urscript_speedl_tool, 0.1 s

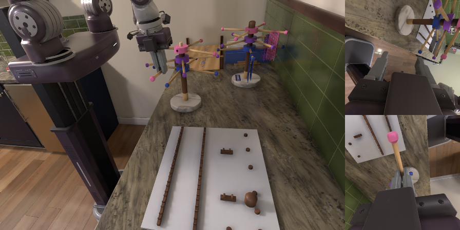R -61 237 614, 9 99 5, -95 7 30, 8. L -137 304 1034, 28 64 -71, 3 -75 -67, 66. Base. Camera 508, -6 57 82, 99 11 0

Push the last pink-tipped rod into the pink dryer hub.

speedl(in_tool([-0.221, 0.094, 0.009, 0.00, -0.19, 0.78]), a=5) # right
rq_move(255) # right
speedl(in_tool([0.000, 0.000, 0.000, 0.00, 0.00, 0.00]), a=5) # left
rq_move(76) # left
set_base([0.000, 0.000, 0.00])
